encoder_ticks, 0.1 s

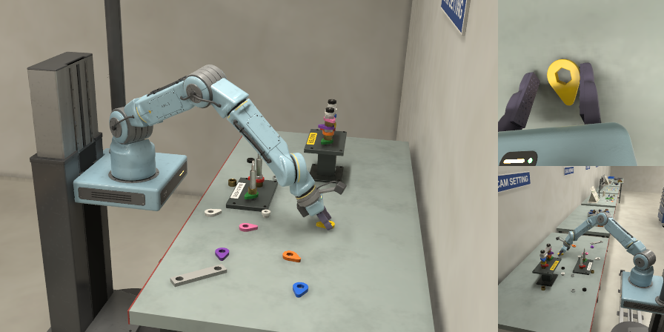R joints 34 57 15 78 18 21 118, 726 -255 15, 57 7 -82, 13 -99 1, 50. Torso joints 511. Base. Camera 790 -1773 783, -17 91 -37, 98 20 2
2436,2692,2217,2937,2254,2292,3385,50,511,0,0,2048

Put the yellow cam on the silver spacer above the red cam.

2435,2691,2217,2939,2256,2290,3386,28,511,0,0,2048
